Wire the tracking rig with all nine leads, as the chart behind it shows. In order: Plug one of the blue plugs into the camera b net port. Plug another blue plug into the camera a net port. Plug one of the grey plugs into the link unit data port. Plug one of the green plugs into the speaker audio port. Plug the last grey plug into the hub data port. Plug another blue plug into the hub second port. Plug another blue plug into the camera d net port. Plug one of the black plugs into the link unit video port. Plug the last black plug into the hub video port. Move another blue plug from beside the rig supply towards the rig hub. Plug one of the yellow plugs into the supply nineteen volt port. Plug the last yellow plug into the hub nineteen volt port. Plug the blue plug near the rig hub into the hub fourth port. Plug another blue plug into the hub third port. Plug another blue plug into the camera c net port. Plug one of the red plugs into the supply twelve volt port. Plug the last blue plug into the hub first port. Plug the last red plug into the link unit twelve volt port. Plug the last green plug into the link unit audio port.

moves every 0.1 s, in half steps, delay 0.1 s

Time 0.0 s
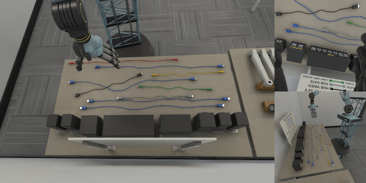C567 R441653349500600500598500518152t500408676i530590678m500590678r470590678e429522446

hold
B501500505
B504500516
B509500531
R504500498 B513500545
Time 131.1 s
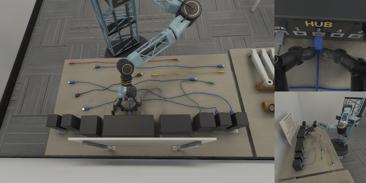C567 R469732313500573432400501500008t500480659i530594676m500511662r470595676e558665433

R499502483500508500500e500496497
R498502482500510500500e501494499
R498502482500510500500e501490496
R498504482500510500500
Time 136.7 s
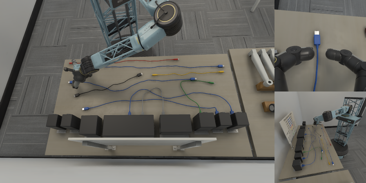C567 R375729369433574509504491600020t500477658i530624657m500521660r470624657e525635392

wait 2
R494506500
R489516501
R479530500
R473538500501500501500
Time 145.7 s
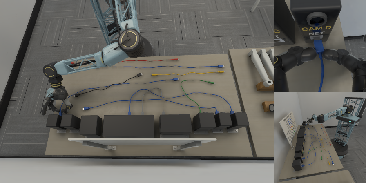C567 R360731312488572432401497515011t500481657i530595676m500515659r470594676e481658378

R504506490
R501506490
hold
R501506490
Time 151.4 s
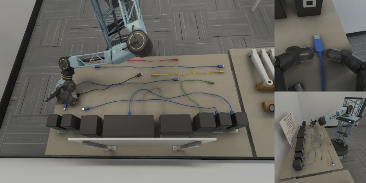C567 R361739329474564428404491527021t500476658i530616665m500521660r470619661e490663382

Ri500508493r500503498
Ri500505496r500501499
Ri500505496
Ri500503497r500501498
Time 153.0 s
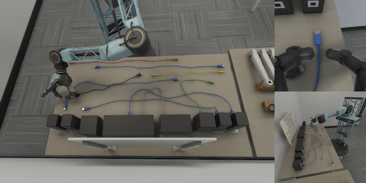C567 R362729335481574435402492519020t500477658i530622659m500521660r470624657e489656380

R497514489
R495526479501496501500
R494534473501492501500
R496538478e485524502
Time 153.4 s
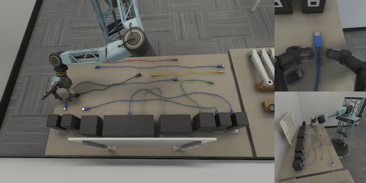C567 R361733332483574435402491516020t500477658i530622659m500521660r470625657e487657380

R496534486499498501500e490526505
R498524496e496520504
R500516500
hold
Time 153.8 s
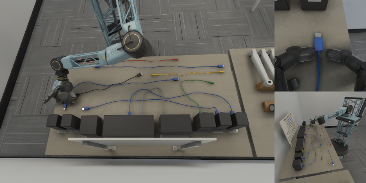C567 R360740329484574435401491514020t500477658i530622659m500521660r470625657e484662380

hold
R500502500t500501501i500503498m500498500
Rt500504501m500495500
Rm500495500
Rt500504500m500495500
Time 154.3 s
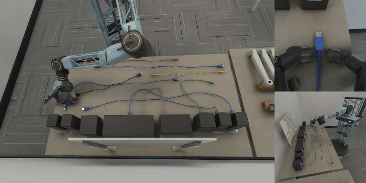C567 R361740329484574434401491514017t500478658i530623658m500519660r470625657e484662380

Rt500504500m500495500
Rm500495500
Rt500499500m500499499
Rt500504497i500497503m500490494r500498502
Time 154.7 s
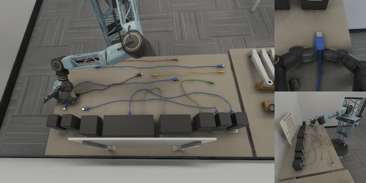C567 R361740329484574434401491514010t500482658i530625657m500515661r470625657e484662380

Rt500510494i500493506m500482488r500495505
Rt500514491i500493506m500476484r500491508
Ri500492506r500491507
Rt500515491i500492506m500475484r500492506
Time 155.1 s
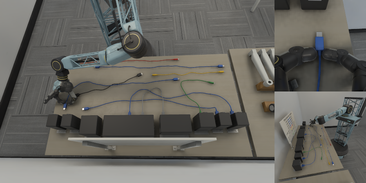C567 R361740329484574434401491514009t500481658i530619662m500514660r470620661e484662380

Ri500492506r500492506
Ri500492505r500492505
R500500500i500492505r500492505
Ri500492505r500495503
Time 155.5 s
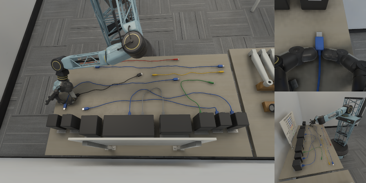C567 R361740329484574434401491514009t500481658i530610668m500514661r470610669e484662380

Ri500492505r500494503
Rt500514492i500492504m500477485r500494503
Rt500511494m500482489r500494503
Rt500507496i500495502m500487493r500493503
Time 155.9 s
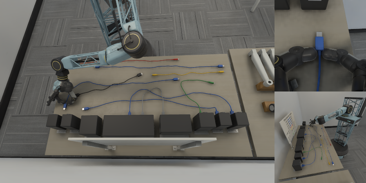C567 R361740329484574434401491514009t500481658i530599675m500514661r470601674e484662380

R500498500i500496502
R500492500i500496501
R500486500i500498501m500488493r500498501
R500484500
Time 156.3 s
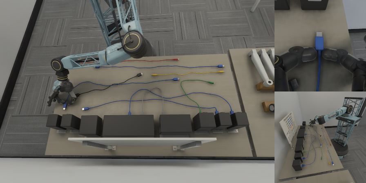C567 R361740329484574434401491514009t500481658i530594677m500514661r470595676e484662380

R500478500
R500470494500498497500e498486496
R500454482498490493500e480476490
R500448467498484490500e461466484
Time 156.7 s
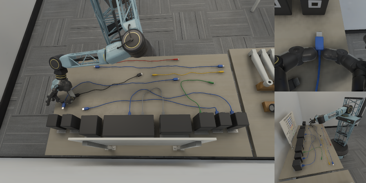C567 R361735329485574434401491514009t500481658i530594677m500514661r470594677e484659379

R499472459498486490500t500508495m500487492e458476487
R499504459498488493500t500510495m500484491e466496494
R500518467t500507496m500488493e477508499
R498516482499498499500t500508495m500487492
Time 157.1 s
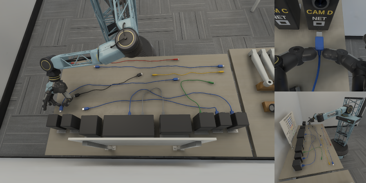C567 R361730320497574432400498503009t500481658i530594677m500514661r470594677e476655377

R501508487t500508496m500488493
R501502490
R500500494
hold
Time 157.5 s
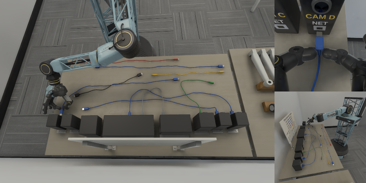C567 R361731317497573432400498502009t500481658i530594677m500514661r470594677e475655377

hold
R503500497499502501500
R504502493500504503500
R502502491500504503500
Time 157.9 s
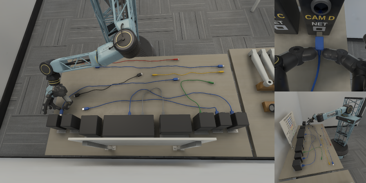C567 R361731317496573432400498503009t500481658i530594677m500514661r470594677e476655377

R498500493
R500500494
R500498494500502500500
R500500494
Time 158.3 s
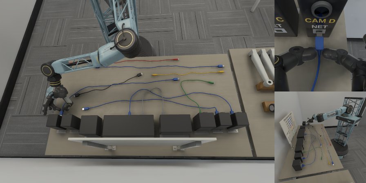C567 R361732315494573432400497505009t500481658i530594677m500514661r470594677e477655377

R500500494
R500500497
Rt500509495m500486492
Rt500511494i500501499m500483490
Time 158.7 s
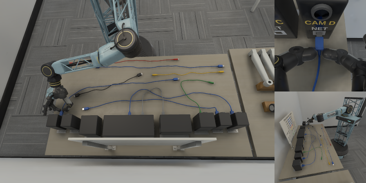C567 R361732314494573432400497506009t500481658i530594677m500514661r470594677e477655377

Rt500512493m500481489
Rt500514491m500478486
R500500500501504499500t500516490m500476484
R500498500501506499500
R500498497500500500500t500514491i500499501m500478486
R500500494500496500500t500516490m500476484e492508500
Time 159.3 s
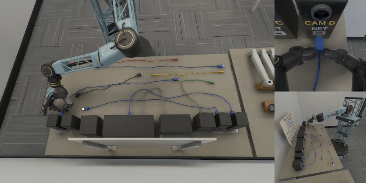C567 R361731314493573432400497508009t500481658i530595676m500514661r470594677e478654377

R500500492i500499500
R499498489
R499500486
R499500489500504500500
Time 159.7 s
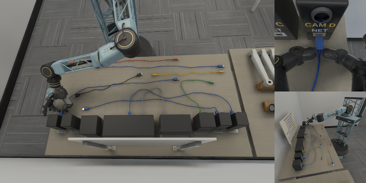C567 R361731313494574433400497506009t500481658i530594676m500514661r470594677e477655377

R499500486500506500500
R499500483500508500500
R499500483500508500500
R499502483500508500500
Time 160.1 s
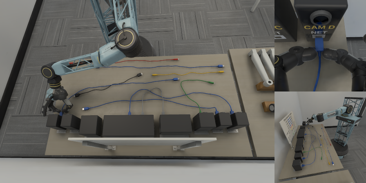C567 R361731312492574433400497509009t500481658i530594676m500514661r470594677e478654377

R498502482500508500500
R498502482500506500500
R499502489499502499500
R498500496500498497500e494506500
